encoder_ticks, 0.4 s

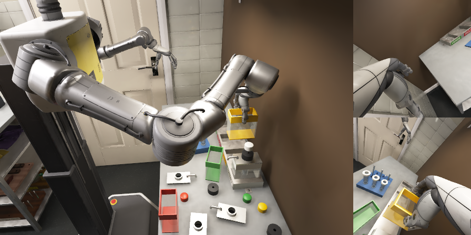R joints 62 40 -53 90 93 -68 -35, 670 -72 1123, 0 -1 -100, 3 100 -1, 53, tips 12 13 134, 25 82 136, 7 82 135, -11 83 131. L joints -30 50 29 130 56 -71 8, 368 566 1086, 0 0 -100, -100 0 0, 104, tips 9 10 133, 25 -112 135, 7 -113 135, -11 -113 131. Torso joints 922. Base. Camera 431 -769 1615, -1 82 -57, 100 -3 -7
2750,2506,1448,3076,3102,1275,1650,53,12,13,134,25,82,136,7,82,135,-11,83,131,1712,2614,2379,3533,2687,1246,2139,104,9,10,133,25,-112,135,7,-113,135,-11,-113,131,922,0,0,2048

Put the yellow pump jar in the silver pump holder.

2705,2408,1411,2952,3053,1333,1555,38,12,36,131,24,69,133,6,74,133,-11,80,131,1712,2614,2379,3534,2687,1245,2140,104,9,10,133,25,-112,135,7,-113,135,-11,-113,131,922,0,0,2048
